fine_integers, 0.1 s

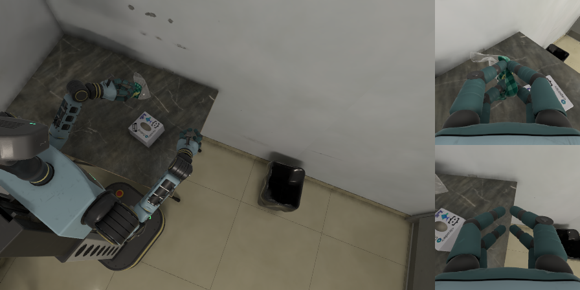R 501 -170 934, 77 36 -53, 42 -91 0, 6, tips 18 -11 131, 19 11 131, -19 11 131, -19 -11 131. L 502 171 942, 77 -36 -53, -42 -91 0, 0, tips 19 6 132, 19 -8 133, -19 -6 133, -19 9 133. Base. Camera 138 -459 2024, 33 15 -93, 59 -81 8
50139,-16951,93417,-25219,-5602,-13927,574,1828,-1057,13075,1857,1137,13143,-1857,1105,13104,-1857,-1066,13084,50205,17120,94186,25196,-5576,13872,0,1916,609,13221,1857,-797,13313,-1857,-556,13284,-1857,892,13284,0,0,0

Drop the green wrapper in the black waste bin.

50122,-16904,93435,-25225,-5608,-13927,537,1829,-1049,13075,1857,1104,13131,-1857,1153,13130,-1857,-1017,13061,50188,17167,94187,25195,-5586,13874,0,1881,-1920,11738,1857,2885,10787,-1857,2942,10834,-1857,-2534,10906,51,-102,-20
